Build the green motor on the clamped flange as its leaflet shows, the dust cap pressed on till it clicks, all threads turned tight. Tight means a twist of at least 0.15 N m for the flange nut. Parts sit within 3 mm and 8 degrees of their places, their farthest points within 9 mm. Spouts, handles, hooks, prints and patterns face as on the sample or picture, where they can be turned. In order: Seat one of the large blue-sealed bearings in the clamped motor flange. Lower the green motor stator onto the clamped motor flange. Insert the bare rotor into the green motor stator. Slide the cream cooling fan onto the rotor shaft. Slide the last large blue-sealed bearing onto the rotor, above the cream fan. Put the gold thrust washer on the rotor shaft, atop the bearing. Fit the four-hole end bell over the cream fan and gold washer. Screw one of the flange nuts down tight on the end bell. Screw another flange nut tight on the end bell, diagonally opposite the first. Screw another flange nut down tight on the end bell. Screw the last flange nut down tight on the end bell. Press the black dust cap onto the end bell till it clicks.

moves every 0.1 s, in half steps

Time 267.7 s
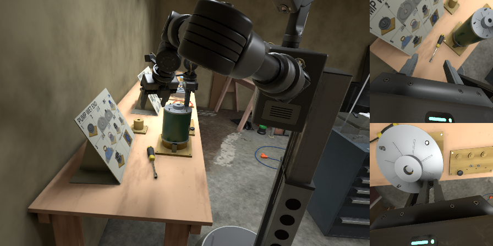C523 R511592524500600500496500600012e534492573 L478567438476587544588500548065e513503349

R500500500500630500500
R500500500500630500500
R500500500500632500500e497514505
R500500500500630500500
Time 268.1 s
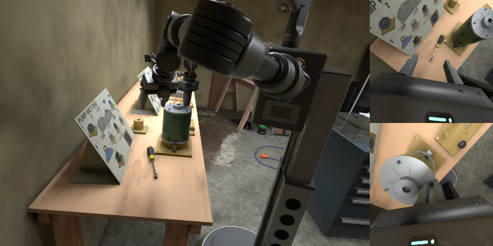C523 R511592524500600500572500569012e534495575 L478567438476587544588500548065e513503349

R500500500500630500500
R500500500500630500500
R500500500500630500500e497514505
R500500500500630500500
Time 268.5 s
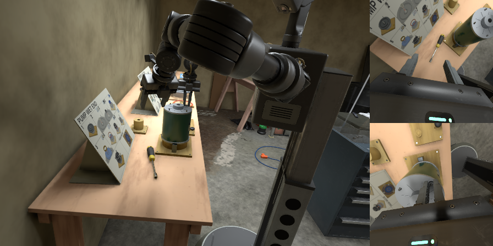C523 R511592524500600500600500492012e533498576 L478567438476587544588500548065e513503349

R500500500500628500500
R500500500500628500500e497514505
R500500500500630500500
R500500500500630500500
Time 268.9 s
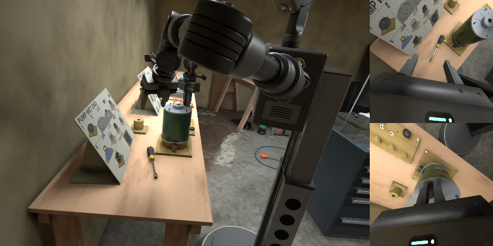C523 R511592524500600500570500428012e533500577 L478567438476587544588500548065e513503349

R500500500500606500500
R500500500500560500500
hold
hold
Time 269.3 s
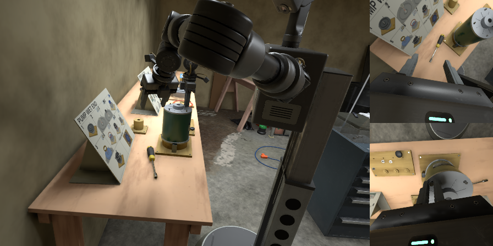C523 R511592524500600500519500402012e532503577 L478567438476587544588500548065e513503349

R500500500500500500500
R500500500500500500510
R500500500500500500504
hold
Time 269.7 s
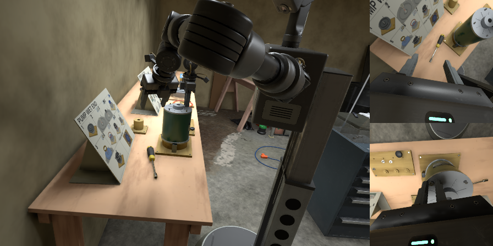C523 R511592524500600500519500402016e532503577 L478567438476587544588500548065e513503349

hold
R500500500500492500500
R500500500500454500500e504486497
R500500500500410500500
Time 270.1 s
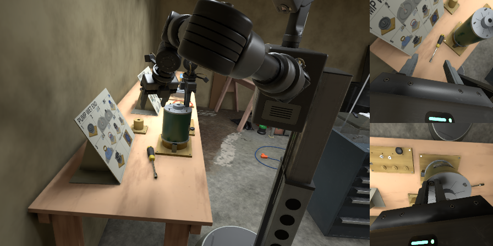C523 R511592524500600500535500406016e532502577 L478567438476587544588500548065e513503349

R500498500500380500500
R502498500500372500500
R500500500500370500500e503482495
R500500500500370500500
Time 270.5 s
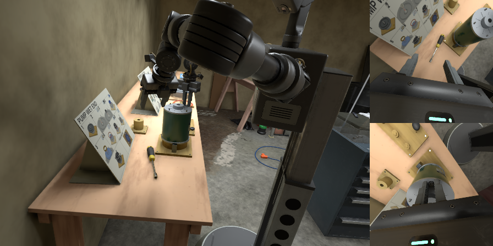C523 R511592524500600500592501462016e533499576 L478567438476587544588500548065e513503349

R500500500500370498500
R502500500500370498500e503484495
R500500500500370500500
R500500500498370500500
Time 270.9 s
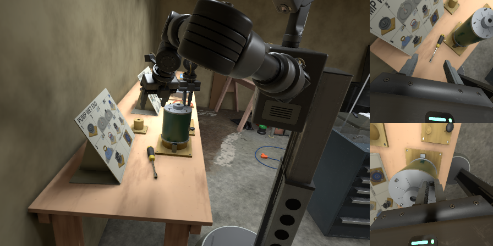C523 R511592524500600500594500533016e533496575 L478567438476587544588500548065e513503349

R500500500498370500500e505482493
R500498502500370500500
R500498502500370502500
R502500500500370500500
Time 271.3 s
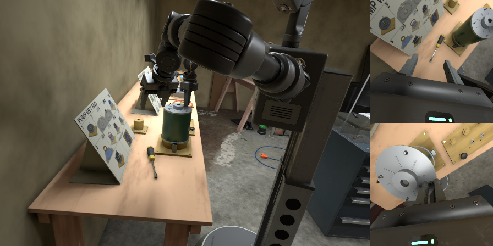C523 R511592524500600500538500592016e534493573 L478567438476587544588500548065e513503349

R500500498500372500500e504484491
R500500500500370500500
R500500500500370500500
R500500500500370500500e504482491
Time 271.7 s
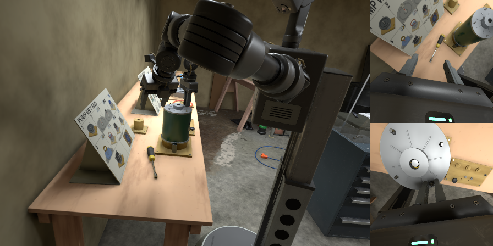C523 R511592524500600500448500585016e535490572 L478567438476587544588500548065e513503349

R500500500498372500500
R500498502500370500500
R502500502500370500500e503482487
R500498500500370500500
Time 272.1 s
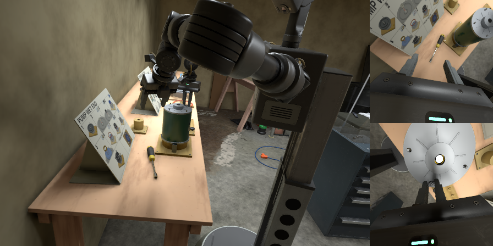C523 R511592524500600500402500518016e535487569 L478567438476587544588500548065e513503349

R500500500500372500500
R500500500500370500500e505484487
R500500502500370500500
R500498500500370498500
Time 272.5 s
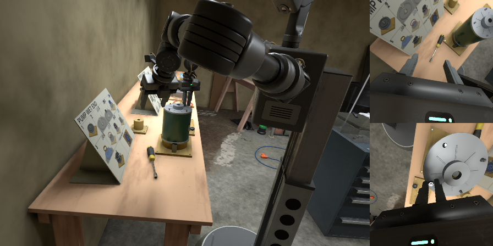C523 R511592524500600500420500440016e536484567 L478567438476587544588500548065e513503349

R502500500500370498500e505482483
R500500500500376500500
R500500500500416500500
R500500500500460500500
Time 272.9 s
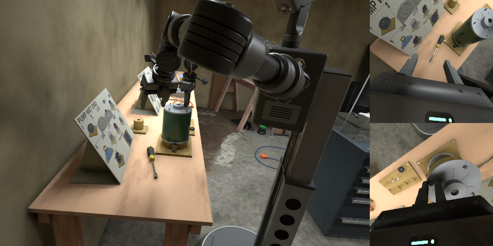C523 R511592524500600500473500404016e537481564 L478567438476587544588500548065e513503349

hold
R500500502500500500491
hold
hold
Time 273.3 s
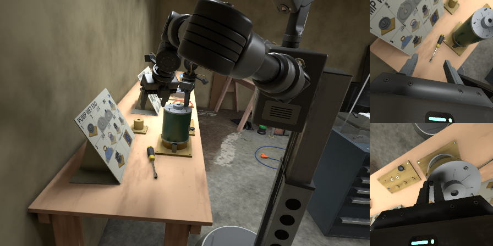C523 R511592524500600500477500403012e537481564 L478567438476587544588500548065e513503349

hold
R500500500500508500500
R500500500500546500500
R500500500500590500500
R500500500500622500500e497514515
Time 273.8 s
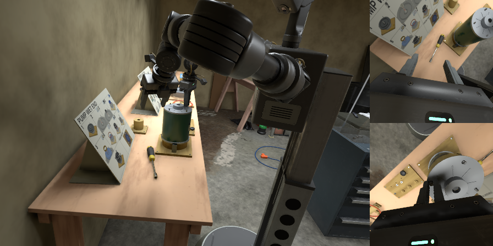C523 R511592524500600500452501412012e536482565 L478567438476587544588500548065e513503349

R500500500500630500500
R500500500500630500500
R500500498500630502500
R500500498500628502500e495516513
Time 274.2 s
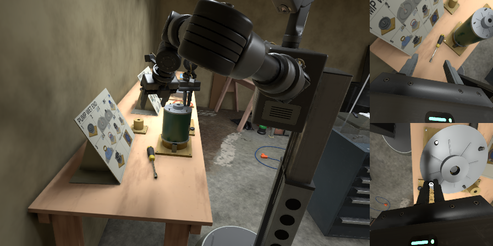C523 R511592524501600500403501476012e536486568 L478567438476587544588500548065e513503349

R500500498500630502500
R500500500500630500500e496512511
R500500500500630500492
R500502500500628500500
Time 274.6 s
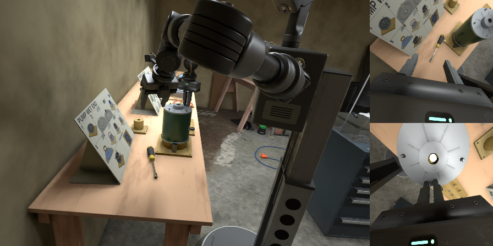C523 R511592524500600500412500547011e535488570 L478567438476587544588500548065e513503349

R500502500500630500500e496516511
R500502500500630500500
R500502500500630500500
R500502500500630500500
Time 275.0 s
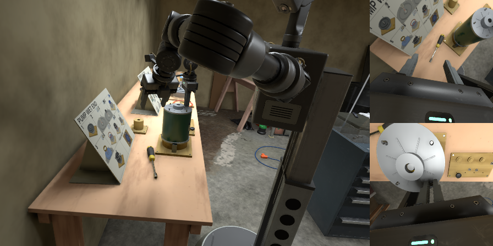C523 R511592524500600500476500597010e534491572 L478567438476587544588500548065e513503349

R500502500500630500500e498514509
R500502500500630500500
R500502500500628500500
R500502500500630500500
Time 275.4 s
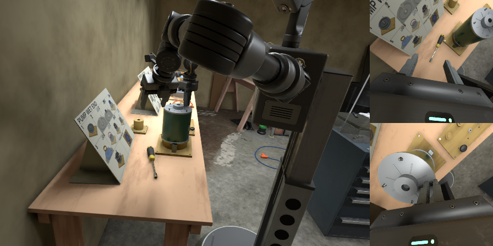C523 R511592524500600500564500577010e534494574 L478567438476587544588500548065e513503349

R500502500500630500500e497516505
R500502500500630500500
R500502500500630500500
R500502500500628500500
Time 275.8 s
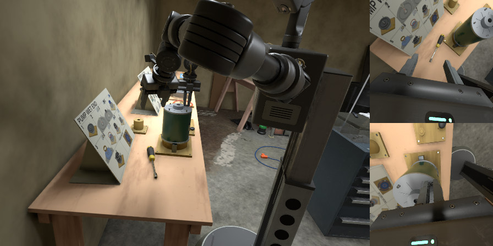C523 R511592524500600500599500513010e533497576 L478567438476587544588500548065e513503349

R500502500500628500500e496512503
R500502500500628500500
R500502500500630500500
R500502500500630500500
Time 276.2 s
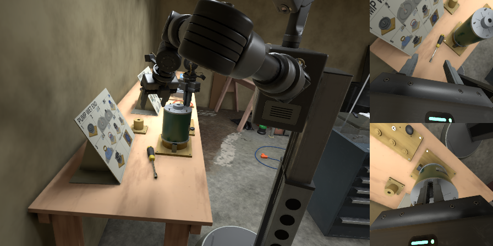C523 R511592524500600500570500428010e533500577 L478567438476587544588500548065e513503349

R500502500500624500500
R500502500500584500500e498508500
R500502500500540500500
hold
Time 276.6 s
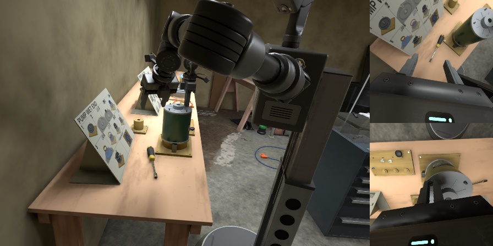C523 R511592524500600500519500402010e532502577 L478567438476587544588500548065e513503349

hold
hold
R500502500500498500510
R500502500500498500506
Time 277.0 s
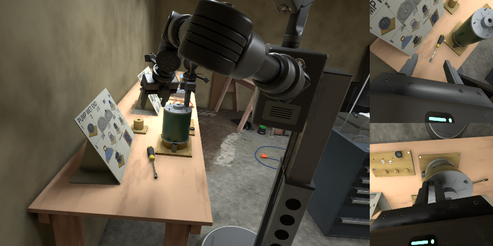C523 R511593524500600500518500402020e532502577 L478567438476587544588500548065e513503349

R500502500
hold
R500498500500474500500
R500498500500430500500
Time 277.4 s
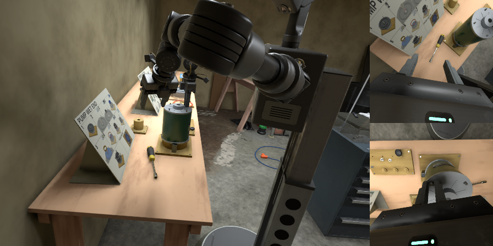C523 R511593524500600500527500404016e532502577 L478567438476587544588500548065e513503349

R500500500500392500500
R500500500500374500500e503484493
R500500500500372500500
R500498500500368500500
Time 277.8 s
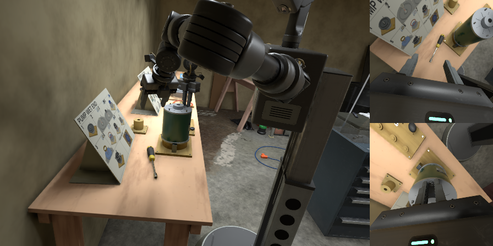C523 R511593524500600500588500452016e533500576 L478567438476587544588500548065e513503349

R502500500500370500500e503482493
R502500500500370500500
R500500502500372500500
R500500500500370500500e505482493
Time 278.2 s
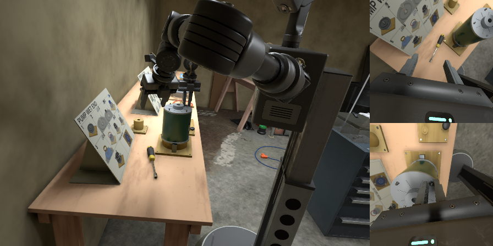C523 R511593524500600500594500533016e533497575 L478567438476587544588500548065e513503349

R500500500500370500500
R500500500500370500500
R500498500500370500500
R500498500500370500500e502484491
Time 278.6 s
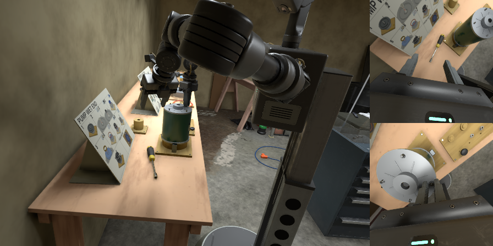C523 R511593524500600500538500592016e534494574 L478567438476587544588500548065e513503349

R500500500500370500500
R500500500500370500500e504478489
R500500500500370500500
R500498500498370500500
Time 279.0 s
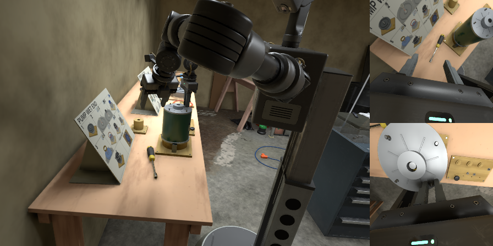C523 R511593524500600500457500590016e534491572 L478567438476587544588500548065e513503349

R502500500498370500500e506482491
R500500502500372500500
R500500502500370500500
R500498500500370500500
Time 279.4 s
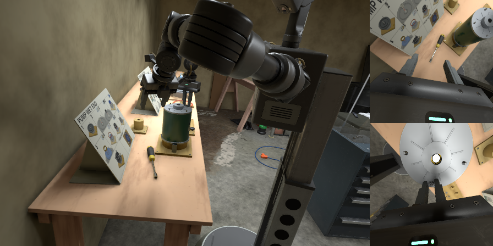C523 R511593524500600500404500528016e535487570 L478567438476587544588500548065e513503349

R500500500500370500500e503482487
R500500500500372500500
R500500500500370500500
R500500500500370500500
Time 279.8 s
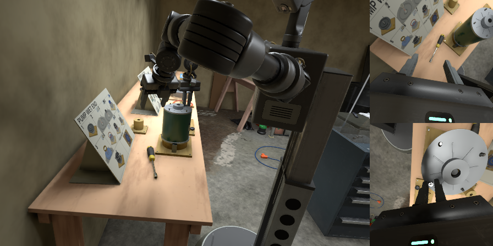C523 R511593524500600500414500448016e536485567 L478567438476587544588500548065e513503349

R502500500500370500500e505482485
R502500500500370500500
R500498500500394500500
R500498500500438500500
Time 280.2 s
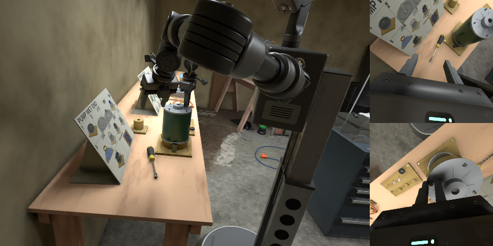C523 R511593524500600500468500405016e536482565 L478567438476587544588500548065e513503349

R500500500
hold
R500502502500502498484
hold
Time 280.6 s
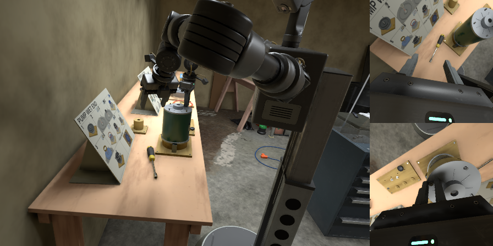C523 R511593524500600500477500403016e536482564 L478567438476587544588500548065e513503349

R502500500500500500500
hold
hold
hold
R502498500500524500500
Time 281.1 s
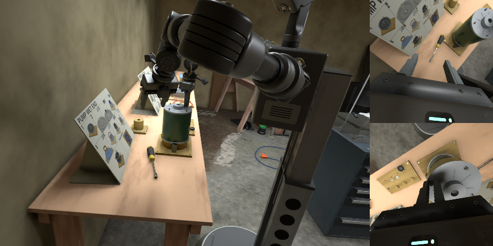C523 R511593524500600500477500403013e536482564 L478567438476587544588500548065e513503349

R502498500500566500500e501502504
R502498500500604500500
R502498500500622500500
R502498500500626500500
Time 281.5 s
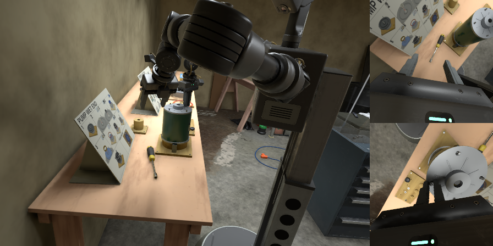C523 R511593524500600500430500429013e536483566 L478567438476587544588500548065e513503349

R500498498500626500500
R500498498500624500500e497514513
R500498498500624500500
R500498498500624500500
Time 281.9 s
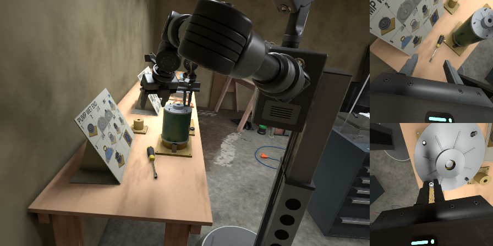C523 R511593524500600500400500501013e535486568 L478567439476587544588500548065e513503349

R500498498500624500500e497514513
R500498498500624502500
R500498498500626502500
R500498498500624502500e498514511
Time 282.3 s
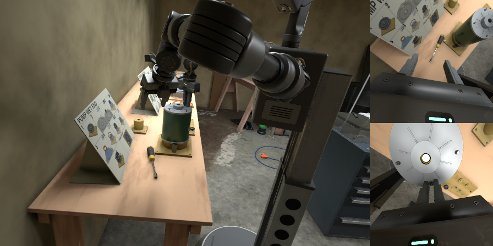C523 R511593524500600500425500566013e535490571 L478567438476587544588500548065e513503349

R500498498500624500500
R500498498500624500500
R500498500500626500500e498514509
R500500500500602500500
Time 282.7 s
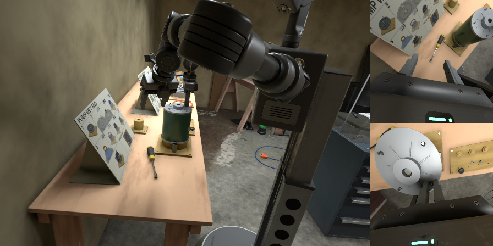C523 R511593524500600500504500600012e534493573 L478567438476587544588500548065e513503349

R502500500500558500500
hold
R502500500500506500500
hold
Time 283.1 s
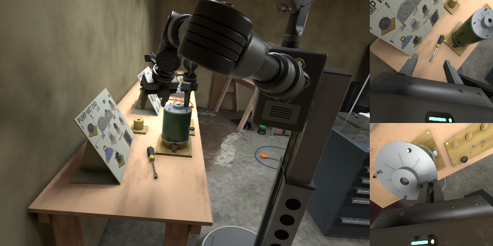C523 R511593524500600500529500596012e534493574 L478567438476587544588500548065e513503349

hold
R502500500500502500510
R502500500500502500506
hold
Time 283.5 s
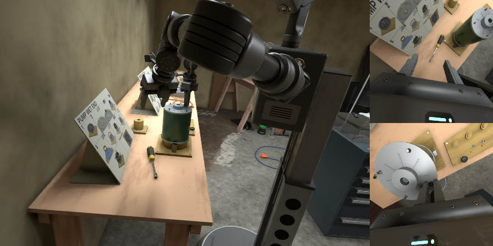C523 R511593524500600500530500596020e534493574 L478567438476587544588500548065e513503349

hold
R500498498500500500500
hold
hold
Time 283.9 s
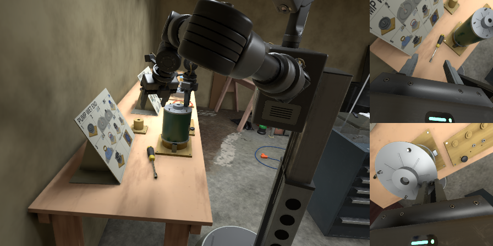C523 R511593524500600500530500595018e534493573 L478567438476587544588500548065e513503349

hold
R500500502
hold
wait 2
R500480500
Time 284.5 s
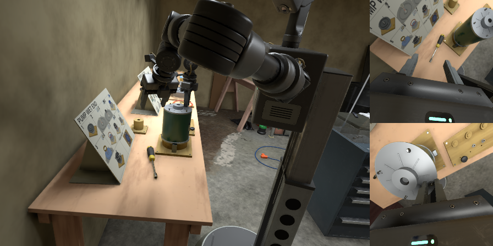C523 R511593524500600500530500595018e534493573 L478567438476587544588500548065e513503349

R501460504500498500500
R500448518500488500500
R502456538500478500504
R499474564500468500500
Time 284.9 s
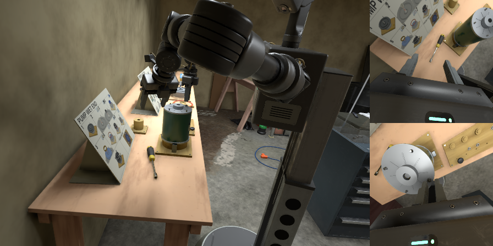C523 R511585527500600500523500597018e538488576 L478567438476587544588500548065e513503349

R499498582500464500500
R498522590500462498500e528508557
R498538590500462500500
R498546586500460500500
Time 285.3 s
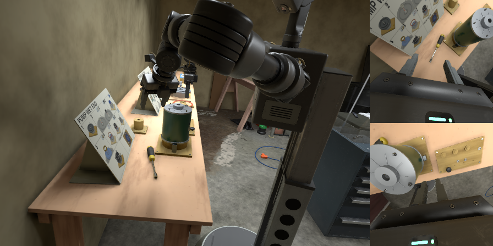C523 R511587543500600500500500600022e544488587 L478567439476587544588500548065e513503349

R499550584500460500500
R497552582500458500500e519544553
R497558584500458500500e520554557
R497560584500458502500e522558555
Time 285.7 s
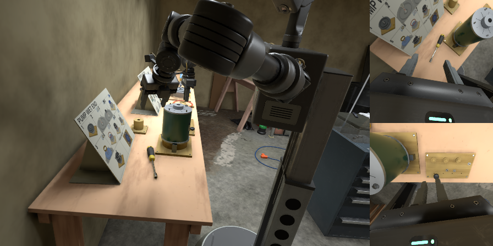C523 R511597558500600499473501596022e548496597 L478567438476587544588500548065e513503349

R499560584500458502500e524564554
R499560582500458502500e522562547
R499562582500458500500e523560544
R498562580500458500500e522560538
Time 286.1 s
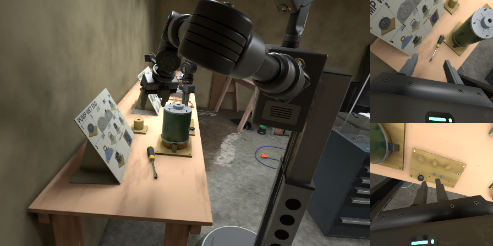C523 R510608574500600499448501586022e552508607 L478567438476587544588500548065e513503349

R498564580500458500500e524556536
R498562578500458502500e525558534
R498562578500458502500e522552526
R499560576502460502500e519550523 Le502494500
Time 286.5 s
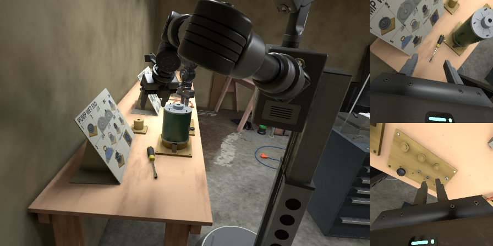C523 R510620589500600499427500569022e557519613 L478567438476587544588500548065e513503349

R499556574500460500500e519548521
R498552568500464500500e513544514
R499550564500468500500
R498540549500474502500
